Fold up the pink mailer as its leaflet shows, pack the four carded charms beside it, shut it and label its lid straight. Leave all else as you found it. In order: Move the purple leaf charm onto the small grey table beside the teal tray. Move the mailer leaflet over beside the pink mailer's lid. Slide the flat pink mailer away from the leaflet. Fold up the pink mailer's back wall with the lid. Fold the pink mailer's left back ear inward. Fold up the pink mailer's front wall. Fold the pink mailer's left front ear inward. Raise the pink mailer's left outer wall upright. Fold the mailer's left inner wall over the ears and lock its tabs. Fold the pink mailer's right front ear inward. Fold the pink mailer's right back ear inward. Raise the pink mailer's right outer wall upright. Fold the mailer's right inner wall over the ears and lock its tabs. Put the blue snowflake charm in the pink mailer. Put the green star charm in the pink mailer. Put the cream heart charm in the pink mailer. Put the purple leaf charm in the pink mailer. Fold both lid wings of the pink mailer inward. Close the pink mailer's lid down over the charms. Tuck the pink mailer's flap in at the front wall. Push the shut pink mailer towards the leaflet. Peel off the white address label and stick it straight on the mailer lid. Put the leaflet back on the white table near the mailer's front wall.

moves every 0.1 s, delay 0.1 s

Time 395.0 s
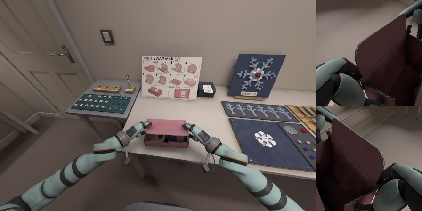C544 R530610319464568564453428551017t513519604i513562605m505536559e607612228 L485610323546568557445572457017t513481604i513439605m506464561e392610249

R500501497505500485500m500500497 L499501497507501514500m500500497
R500501498502499487500 L499501498504502513500m500500497
R500500499494497492500m500500497 L500500499496503510500m500500497
R500499499487495496500t500503500 L500499499487505506500t500498500
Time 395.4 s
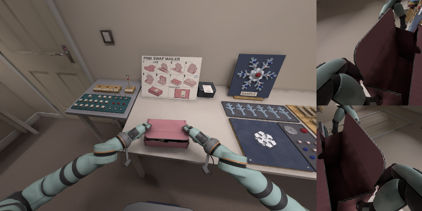C544 R531611319480570569438436546009t513525603i513556605m505536559e608610231 L485611323532570564431564466009t513476603i513445604m505464558e391607252

R501499499483494497500t500504499i500495499m500500497 L499499500484505505500t500497500i500504500m500500498
R501499499482494497500t501505499 L499499500483505506500t500495499i500505499m500500498
R501499499483495497500i500495499m500500498 L499499499483506506500t500495499i501506499
R501499500483495498500t501502500 L499499499484506505500t500497499i501504499m500499498
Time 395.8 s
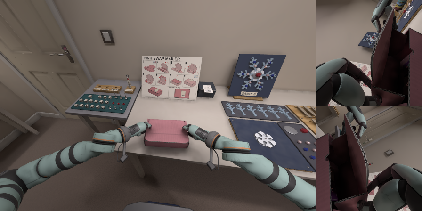C545 R531612318479584550430452553006t513527603i513554604m505536556e616597243 L484612322529584546423548459006t513474603i513447604m505464555e386594266

R500499500483495498500t501501500i501498500m500501499 L500499499484505505500t500498500
R500499499483495497500t500500501i500499500m500501500 L500499500483505506500t500499500i500502500
R500500499484495495500t500499500i500501500m500500502 L500500500484504507500t500500501i500500501m500500501
R499501499485496493500m500500503 L501501499486503509500t500501501i499499501m500500502
